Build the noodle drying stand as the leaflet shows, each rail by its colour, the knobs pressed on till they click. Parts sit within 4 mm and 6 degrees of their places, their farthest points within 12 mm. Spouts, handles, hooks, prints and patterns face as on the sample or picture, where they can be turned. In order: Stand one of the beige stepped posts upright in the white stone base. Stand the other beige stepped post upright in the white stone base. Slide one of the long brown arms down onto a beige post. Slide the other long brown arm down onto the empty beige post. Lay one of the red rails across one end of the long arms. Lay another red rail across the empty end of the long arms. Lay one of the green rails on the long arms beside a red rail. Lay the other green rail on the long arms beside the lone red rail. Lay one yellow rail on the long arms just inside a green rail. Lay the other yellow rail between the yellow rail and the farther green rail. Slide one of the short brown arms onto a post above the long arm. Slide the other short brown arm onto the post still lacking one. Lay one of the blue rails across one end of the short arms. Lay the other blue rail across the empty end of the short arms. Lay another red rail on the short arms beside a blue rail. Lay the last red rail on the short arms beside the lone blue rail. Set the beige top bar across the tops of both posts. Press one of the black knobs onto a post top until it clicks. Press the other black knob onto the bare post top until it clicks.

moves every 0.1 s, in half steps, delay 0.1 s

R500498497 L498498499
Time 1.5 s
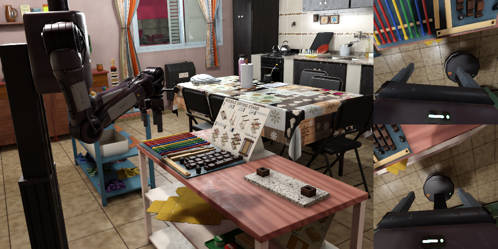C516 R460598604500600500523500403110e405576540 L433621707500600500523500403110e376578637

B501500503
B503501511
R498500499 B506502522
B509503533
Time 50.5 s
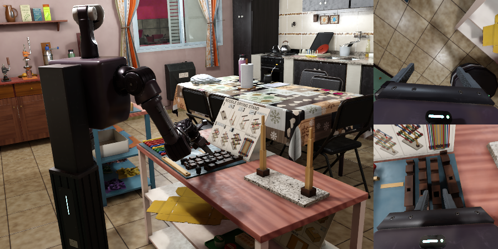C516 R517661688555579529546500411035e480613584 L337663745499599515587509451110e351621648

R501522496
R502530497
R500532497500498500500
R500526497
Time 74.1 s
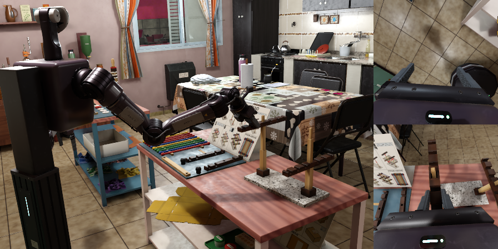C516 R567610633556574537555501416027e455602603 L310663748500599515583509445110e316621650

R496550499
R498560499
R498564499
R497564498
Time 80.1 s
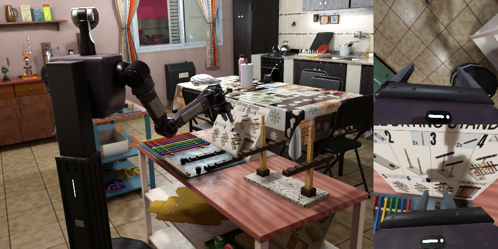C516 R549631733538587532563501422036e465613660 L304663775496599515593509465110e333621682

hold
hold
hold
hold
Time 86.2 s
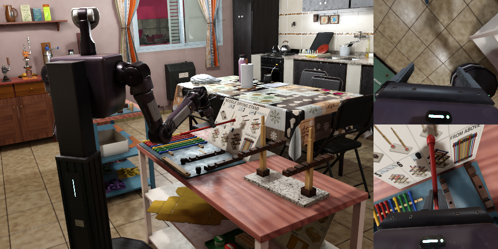C516 R529634724535592518519512403011e458618648 L304663776496599515593509465110e333621682

R586468446508522496500
R586468446509522494500
R587472445509524494500
R586472444508522496500
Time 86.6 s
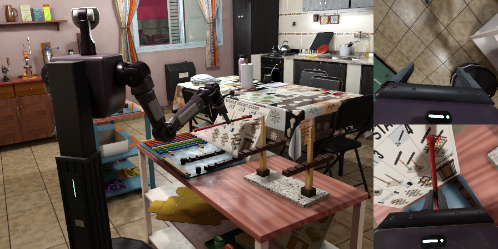C516 R548627713541589518503518402011e463616649 L304663776496599515593509465110e333621682

R584474442510522497500
R584476440510522497500
R582476438510522497500
R580476437511520498500
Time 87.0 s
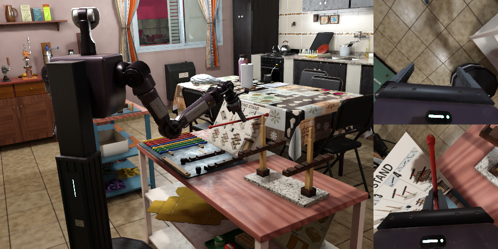C516 R568622700546587516487525404011e470613652 L304663776496599515593509465110e333621682

R580478435512520497500
R578478433512522497500
R577480432512520497500
R575482428514520498500
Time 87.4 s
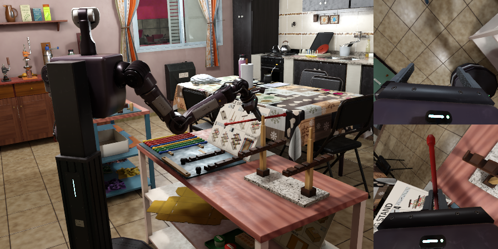C516 R586618686550585516472534410011e479607655 L304663776496599515593509465110e333621682

R571484426515520496500
R570484425515520496500e541466491
R567488422518520496500e542464486
R564492418518522496500
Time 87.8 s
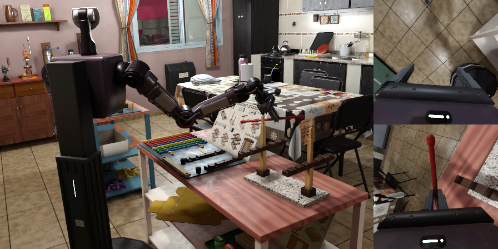C516 R603615670554582518460544420011e488600655 L305663776496599515593509465110e333621682

R560500415519522494500
R554506413520520493500
R548514411520520493500
R542522412520522493500
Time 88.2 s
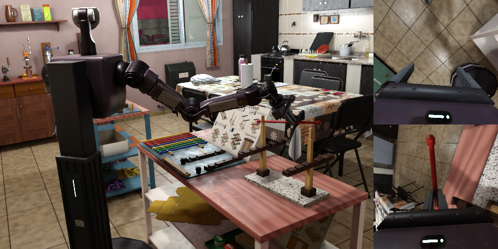C516 R617615651560577521450557435011e496591652 L305663776496599515593509465110e333621682

R532532419520520493500
R523538428519518491500
R514544436517518490500
R506546448514516491500
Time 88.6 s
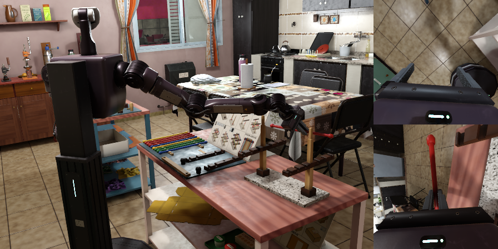C516 R626622633568570524445569453011e501585645 L305663776496599515593509465110e333621682

R501538461509512494500
R499526474504506498500
R498514486501502498500
R497504490501502498500
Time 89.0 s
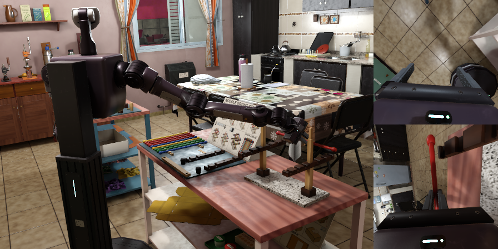C516 R627631625573565523445575464011e502585641 L305663776496599515593509465110e333621682

R496500495
hold
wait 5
R496496499
hold
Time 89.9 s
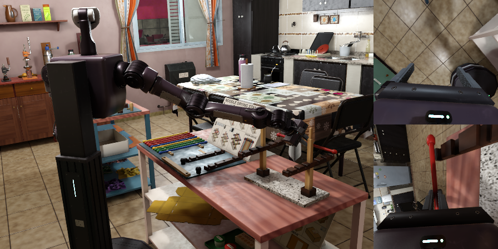C516 R627633623573564523445575465011e502585640 L305663776496599515593509465110e333621682

hold
hold
R496504499
R495512496
R495516496
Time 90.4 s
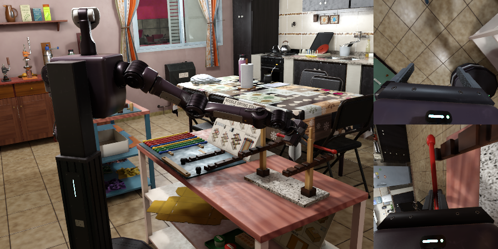C516 R627633624573564523445575465011e502585640 L305663776496599515593509465110e333621682

R497514498
R496514499
R496514499
R496514499
